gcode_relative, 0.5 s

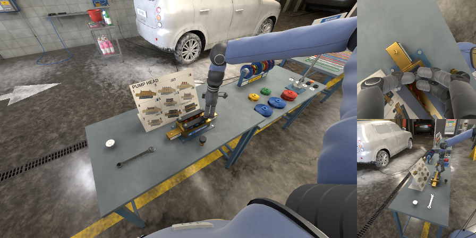R 669 -352 106, 1 0 -100, -93 36 0, 3, tips 0 -15 159, 15 11 159, -15 10 159. Base. Head -15 46. Camera 132 -27 696, 67 -18 -72, -26 -97 0

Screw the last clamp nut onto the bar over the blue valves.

G91 G1 X-1.3 Y-0.3 Z-0.2 A0.1 B0.6 C-52.3 S0.0
M100 (index) 0.0 -0.3 1.1
M100 (middle) 0.0 0.9 1.2
